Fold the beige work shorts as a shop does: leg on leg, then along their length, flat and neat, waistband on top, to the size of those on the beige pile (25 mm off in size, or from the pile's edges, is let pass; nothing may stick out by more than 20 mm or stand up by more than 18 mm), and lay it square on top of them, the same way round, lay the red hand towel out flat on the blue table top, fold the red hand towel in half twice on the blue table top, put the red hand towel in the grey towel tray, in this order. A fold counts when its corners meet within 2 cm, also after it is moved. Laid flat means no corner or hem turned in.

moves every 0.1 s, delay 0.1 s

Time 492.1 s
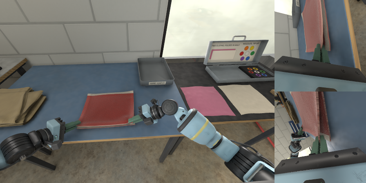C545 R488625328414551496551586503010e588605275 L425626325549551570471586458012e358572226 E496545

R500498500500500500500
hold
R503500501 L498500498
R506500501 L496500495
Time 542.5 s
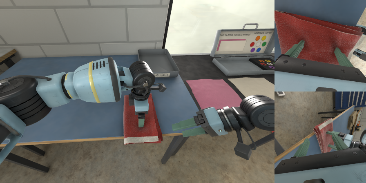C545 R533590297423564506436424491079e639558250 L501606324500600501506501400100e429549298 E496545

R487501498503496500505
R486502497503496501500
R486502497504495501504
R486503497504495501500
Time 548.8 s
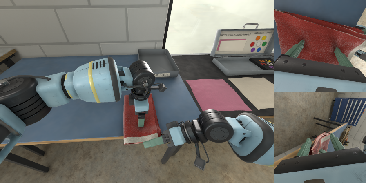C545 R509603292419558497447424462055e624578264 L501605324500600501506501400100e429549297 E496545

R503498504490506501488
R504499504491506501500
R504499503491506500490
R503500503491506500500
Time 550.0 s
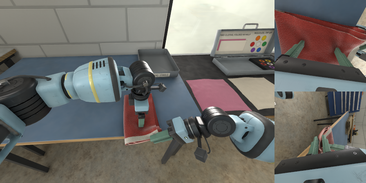C545 R512602295417555496445417497014e626577262 L501605324500600501506501400100e429549297 E496545

R500501500500500500493
R500501500500500500493
R500500500500500500494
hold
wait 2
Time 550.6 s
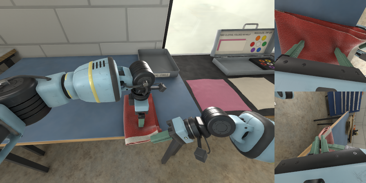C545 R512602295417555496445417497007e626577262 L501605324500600501506501400100e429549298 E496545

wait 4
L500499499
L500495499
L500492500
L500491500
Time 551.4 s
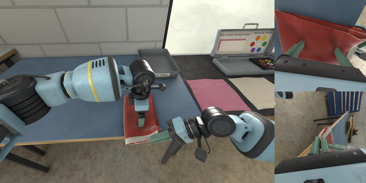C545 R512602295417555496445417497007e626577262 L501604324500600501506501400100e429548297 E496545

L500490500
L500489500
R500499500 L500488500
R500497501 L500487499
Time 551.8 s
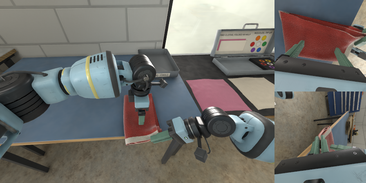C545 R512602295417555496445417497007e626577262 L501600324500600500506500400100e429546298 E496545

R501492502 L499487497
R501488502 L499487495
R501487502 L498487494
R501488503 L498489494
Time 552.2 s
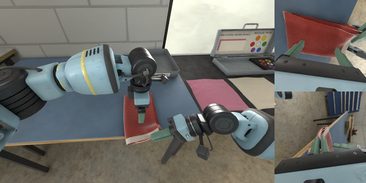C545 R512598296417556496445417497007e626576263 L500593322500600501506501400100e428543298 E496545

R502492502 L499492495
R503497501 L500495496
R505500501 L500497498
R506501501 L500498499
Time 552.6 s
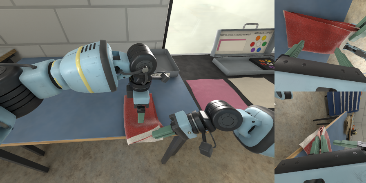C545 R513596296417556496445417497007e627575263 L500591321500600500506500400100e427541298 E496545

R506501501 L500499499
R504501500
R503503500
R502504500 L500500500
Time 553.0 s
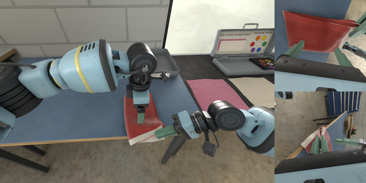C545 R515597297417555496445417497007e628574261 L500590320500600500506500400100e427541298 E496545

R502505500
R502506499
R502506499
R501506499
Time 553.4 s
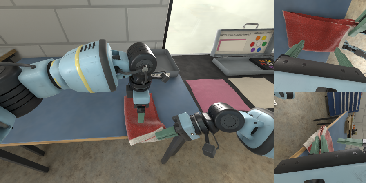C545 R516599296417555496445417497007e629574260 L500590320500600500506500400100e427541298 E496545

R500506500
R500505500
hold
hold
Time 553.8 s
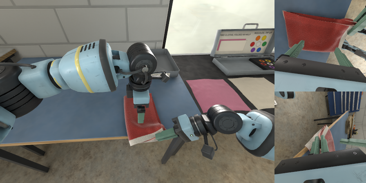C545 R516601296417555496445417497007e628575260 L500590320500600500506500400100e427541298 E496545

hold
R499499500500500500510
R497497499500500500520
R496496499
R497497499501499500511
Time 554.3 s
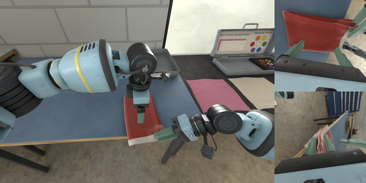C545 R516600296417555496445417497027e628575260 L500590320500600500506500400100e427541298 E496545

R498500499503498500500
R499502498506496500506
R500504496507495500500
R502504496507495500503
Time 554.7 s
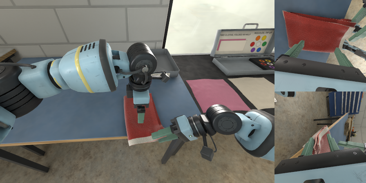C545 R515601295417556496445417488044e628575260 L500590320500600500506500400100e427541298 E496545

R505502497
R507499498502499500500
R509498499
R510498499500500500503
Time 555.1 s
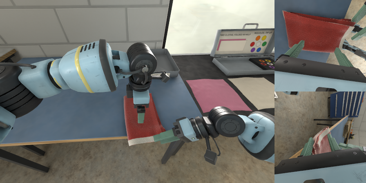C545 R518601294417556496445418483047e630574258 L500590320500600500506500400100e427541298 E496545

R511499499
R511499499
R511499500
R511499500
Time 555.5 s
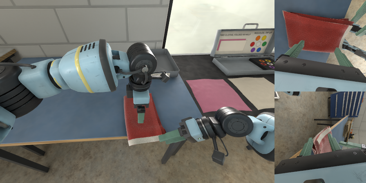C545 R522600294417556496445418483050e633571255 L500590320500600500506500400100e427541298 E496545

hold
R502500500
hold
hold
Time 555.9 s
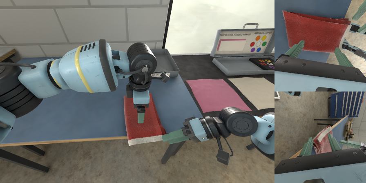C545 R524600294417556496445418483050e634569254 L500590320500600500506500400100e427541298 E496545

hold
R500499500500500500507
R498495500503499501500
R496491500506498501511
R495490500508498502500e501495501
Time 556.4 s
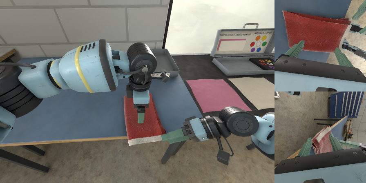C545 R523599294417555497446418480063e634569254 L500590320500600500506500400100e427541298 E496545

R495490500509498502504
R495492499509498502500
R496494499509498502503
R497496499509498502500
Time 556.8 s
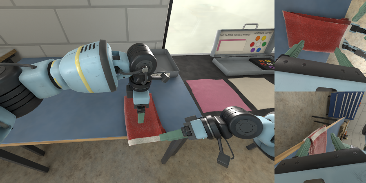C545 R521595294415553501449420468070e634568254 L500591320500600500506500400100e427541298 E496545

R497498499509497502500
R498500499507498502500
R498502500504499501500
R498505501
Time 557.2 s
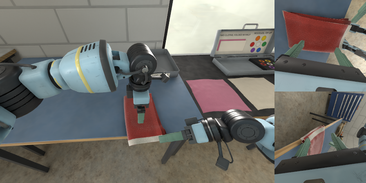C545 R520595293414551504452423458070e635568253 L500591320500600500506500400100e427541298 E496545

R498507501
R499508500
R500508500
R500507500
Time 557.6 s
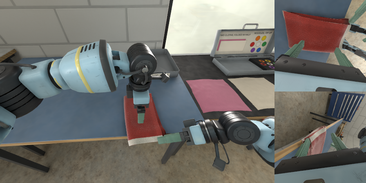C545 R520597293414551504452423457070e634570253 L500591320500600500506500400100e427541298 E496545

R500507500
R499506500
R499504500
R498502500
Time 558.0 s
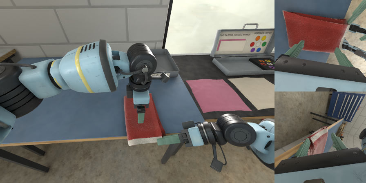C545 R519600294414551505453423457070e634571253 L500591320500600500506500400100e427541298 E496545

R497502500
R495501500
R494501500
R493501499
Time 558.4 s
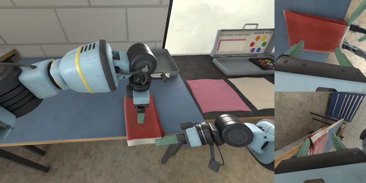C545 R518601294414551505452423457070e633573253 L500591320500600500506500400100e427541298 E496545

R492500499
R492500499
R492500499
hold
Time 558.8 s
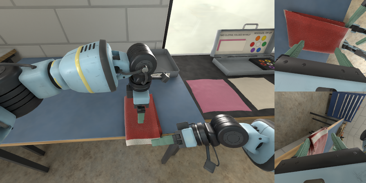C545 R514601293414551505452423457070e630576256 L500591320500600500506500400100e427541298 E496545

R498500500
hold
hold
L500504500
L500509501
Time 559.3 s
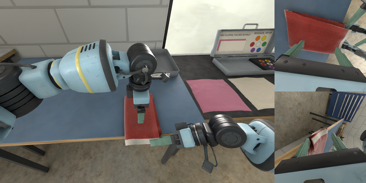C545 R514601293414551505452423457070e630576256 L500591320500600500506500400100e427541298 E496545

L499513501
L499514501
L500515501
L500516502
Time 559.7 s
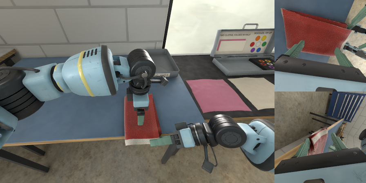C545 R514601293414551505452423457070e630576256 L500595321500600500506500400100e427544298 E496545

L500516502
L500515502
L500513501
L500511501
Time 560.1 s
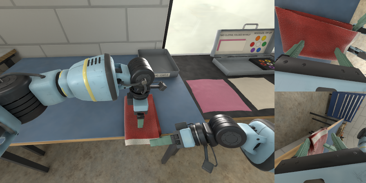C545 R514601293414551505452423457070e630576256 L500602322500600500506500400100e427547297 E496545

hold
L500502500
hold
hold
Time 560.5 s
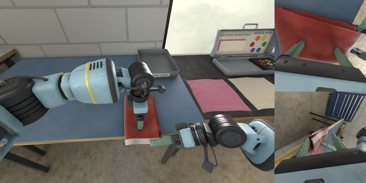C545 R514601293414551505452423457070e630576256 L500605322500600500506500400100e427549297 E496545

L500501500
R500500500500500501500 L500502500
R499500501499501501500
R498500502498501501496
R497499502497502501500
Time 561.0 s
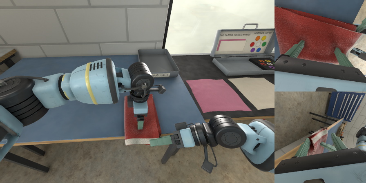C545 R514601293414550505453422458070e630576256 L500605322500600500506500400100e427549297 E496545

R497499502496502501494
R497499502496502502500
R496499502496502502500
R496500501496503502500
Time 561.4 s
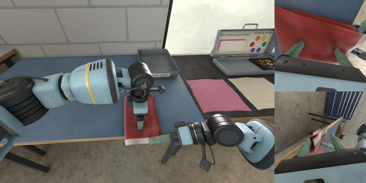C545 R512601294412548504454419465064e629577257 L500605322500600500506500400100e427549297 E496545

R497500502496503501496
R498500501496502501500
R498499501497501501500
R498499501
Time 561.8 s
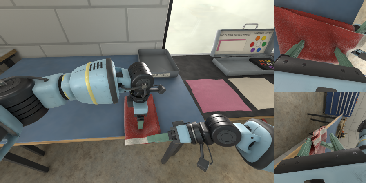C545 R511601294412547505454416471060e628578257 L500605322500600500506500400100e427549297 E496545

hold
hold
hold
R500500500500500500493
hold
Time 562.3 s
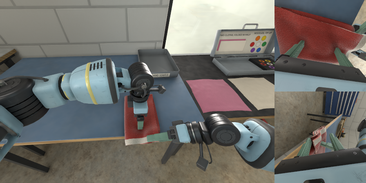C545 R511600295412547504454416471060e628579257 L500605322500600500506500400100e427549297 E496545

R501500501500500500489
R502501502
R502501502500500500490
R502501501
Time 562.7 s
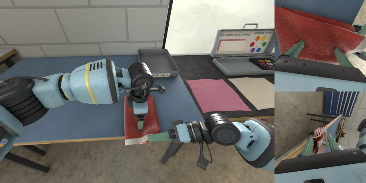C545 R511600295412547504454416471035e628578257 L500605322500600500506500400100e427549297 E496545

R502502501500501500490
R502503502500501502500
R503503502499501503490
R503503502499501503500
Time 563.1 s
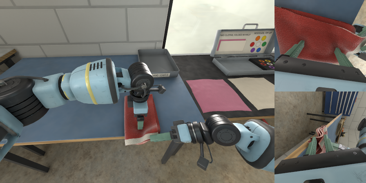C545 R512601296411545505455415472019e628578256 L500605322500600500506500400100e427549297 E496545

R502504501499501503492
R502504501498500503492
R502504502499500503495
hold
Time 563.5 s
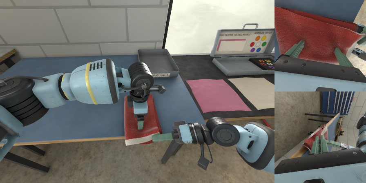C545 R513603296409541505459413474004e629579254 L500605322500600500506500400100e427549297 E496545

hold
hold
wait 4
L500497500
L500491500
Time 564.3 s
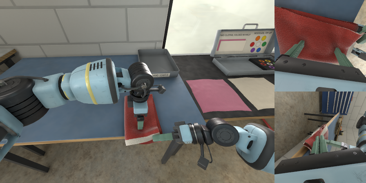C545 R513603297409541505460412474003e629579254 L500605322500600500506500400100e427549297 E496545

L500487500
L500487500
R501500499 L500489500
R502500499 L500492500
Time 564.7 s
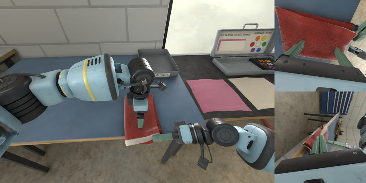C545 R513603297409541505460412474003e629579254 L500601322500600500506500400100e427547297 E496545

R503501499 L500495500
R504501499499500500500 L500497500
R504501498
R504501498
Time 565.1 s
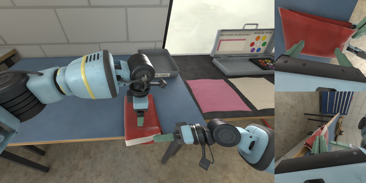C545 R514603296409541505459412474003e630578253 L500598322500600500506500400100e427545298 E496545

R504500499
R504500499
R503501499
R502501499
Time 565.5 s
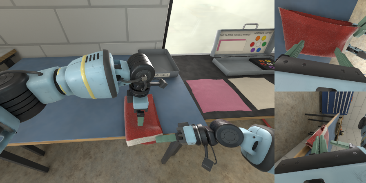C545 R516604295409541505459412475003e631577251 L500598322500600500506500400100e427545298 E496545

hold
hold
hold
R501500500501499502500
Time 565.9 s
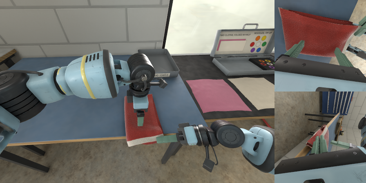C545 R517604295409541505459412475003e632577251 L500598322500600500506500400100e427545298 E496545

R502500500503498503500
R502501500504498503500
R502501500504498504500
R502501500503497504500
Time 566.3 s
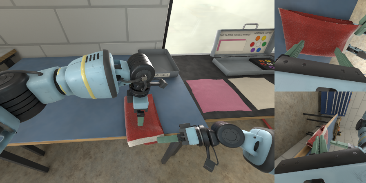C545 R517604295407537504463412470003e632578250 L500598322500600500506500400100e427545298 E496545

R503501500504497504500
R502501499504497504500e500502497
R501501499503498503500
R501501500
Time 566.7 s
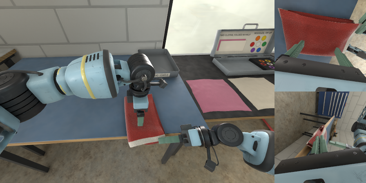C545 R518604295405531502470412463003e632579248 L500598322500600500506500400100e427545298 E496545

hold
hold
R500498500500500500510
R499497499500500499515
R499496498500500498500
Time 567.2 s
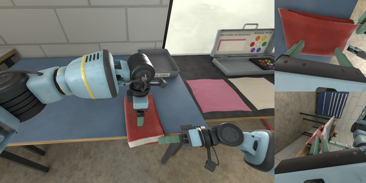C545 R518604295405532502470412463018e632579248 L500598322500600500506500400100e427545298 E496545

R499496498500501498507
R499496498500501498500
R500496498500501498506
R503496499499501497500
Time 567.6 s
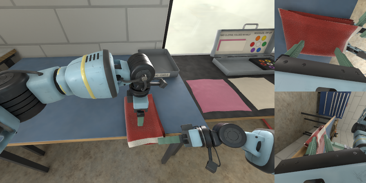C545 R518602294406535503467413463030e632577248 L500598322500600500506500400100e427545298 E496545

R506496499499501496506
R510496498500500495500
R512496497500500495505
R512495497500501497500
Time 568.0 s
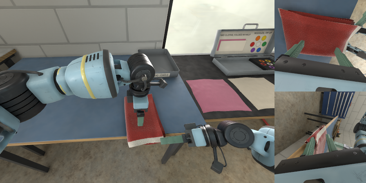C545 R522600293409541504460416464042e635571248 L500598322500600500506500400100e427545298 E496545

R512495497500501498505
R511495496500500498500
R510494495500500499503
R510494495
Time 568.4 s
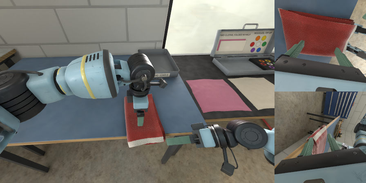C545 R526598291410544505458417465050e638565245 L500598322500600500506500400100e427545298 E496545

R510494496
R506496497
hold
hold
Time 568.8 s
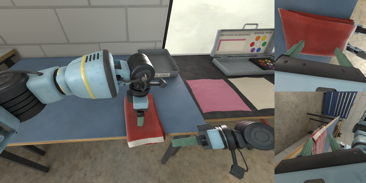C545 R529596290410544505458417465050e640561242 L500598322500600500506500400100e427545298 E496545

hold
L501503501
L502507502
L503511502
L504512503
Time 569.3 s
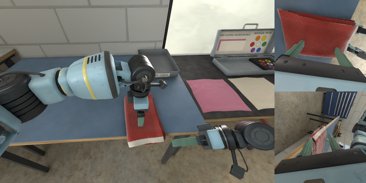C545 R529596290410544505458417465050e640561243 L500600322500600500506500400100e427546298 E496545

L504511503
L503510502
hold
hold
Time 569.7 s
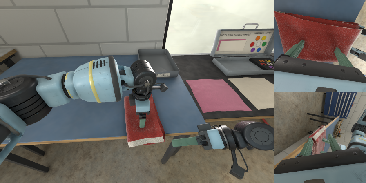C545 R529596290410544505458417465050e640561243 L502605323500600500506500400100e429549298 E496545

hold
hold
L500501500
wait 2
L500501500
L500502500
hold
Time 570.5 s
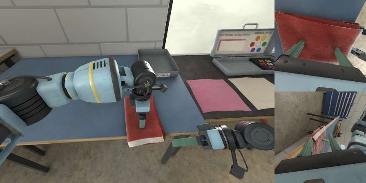C545 R529596290410544505458417465050e640561243 L502605323500600500506500400100e429549298 E496545

L500501502
L500501504
L500501507
L499501509
